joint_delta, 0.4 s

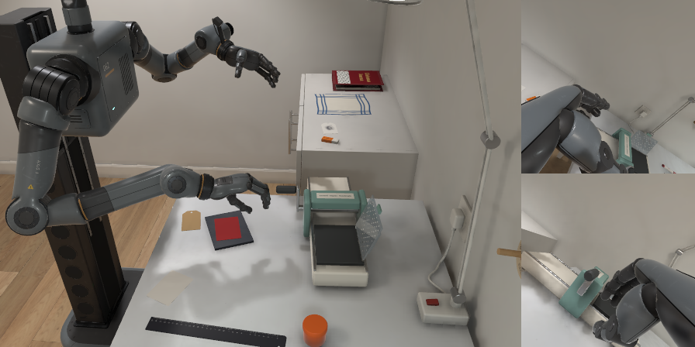R joints -18 27 -19 126 0 -30 22, 516 -190 886, 53 16 -84, 81 21 55, 32, tips 16 22 124, 26 70 125, 6 71 125, -15 71 121. L joints 1 52 9 134 -121 54 -88, 494 123 1123, 34 -88 -34, -89 -41 17, 96, tips 17 13 122, 29 -106 124, 6 -107 125, -18 -107 121. Torso joints 659. Camera 642 -1145 1574, -10 84 -53, 99 10 -2

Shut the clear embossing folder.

R679502531387554419521501t500499500i500500500m500500500r500501500 L500500500499501499499500
